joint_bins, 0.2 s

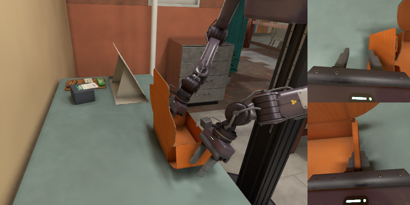R joints 2 23 -55 80 15 -46 48, 417 -109 806, 48 -2 -87, -2 -100 0, 10. L joints -5 41 -42 94 -2 -42 56, 422 229 851, 50 0 -87, -2 -100 0, 47. Torso joints 945. Base. Camera 694 659 1314, -24 -86 -45, -97 25 4

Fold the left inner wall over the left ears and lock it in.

128 128 128 127 128 128 128 21 131 126 122 139 132 114 129 110 129 128 128 128
